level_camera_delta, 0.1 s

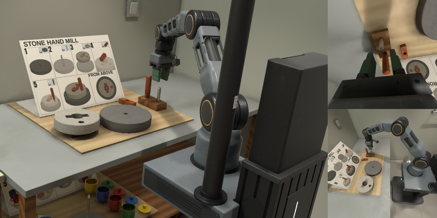R 35 476 1655, -1 100 0, -73 -1 -68, 36. Base. Camera 625, 4 35 94, 99 -10 0

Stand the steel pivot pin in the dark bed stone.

R502535503500500500500 B500500500
